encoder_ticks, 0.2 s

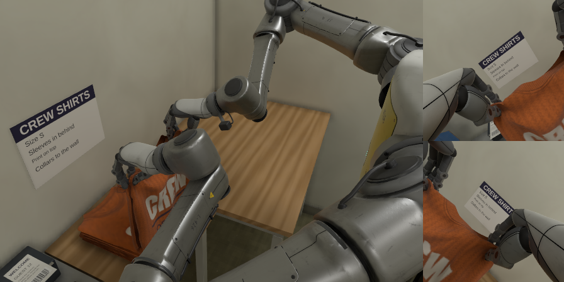R joints 94 48 -111 129 12 -73 115, 619 -41 356, 39 1 -92, 89 24 38, 7, tips 16 38 135, 26 61 137, 5 60 137, -12 55 131. L joints 51 55 -66 134 6 -88 87, 615 161 355, 40 1 -92, -92 -2 -40, 0, tips 17 -43 134, 26 -59 137, 3 -56 136, -11 -51 131. Torso joints 855. Base. Camera 190 588 854, 37 -74 -56, -90 -45 0
3115,2599,781,3514,2188,1214,3352,7,16,38,135,26,61,137,5,60,137,-12,55,131,2623,2669,1301,3569,2120,1042,3038,0,17,-43,134,26,-59,137,3,-56,136,-11,-51,131,855,0,0,2048

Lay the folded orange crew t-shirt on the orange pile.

3105,2623,775,3542,2168,1209,3349,0,23,83,110,20,33,123,5,43,128,-11,50,128,2624,2646,1294,3586,2116,1000,3045,0,23,-84,111,19,-30,123,5,-42,128,-11,-52,131,855,0,0,2048
